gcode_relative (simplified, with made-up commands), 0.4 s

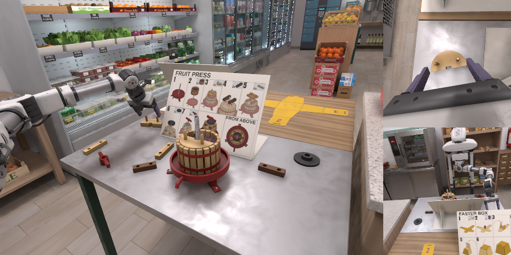R 886 277 71, 47 16 -87, 33 -95 0, 90. Camera 241 -484 449, 71 56 -43, 59 -80 -7

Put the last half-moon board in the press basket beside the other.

G91 G1 X10.0 Y3.6 Z-24.3 A0.0 B0.0 C0.0 S56.5
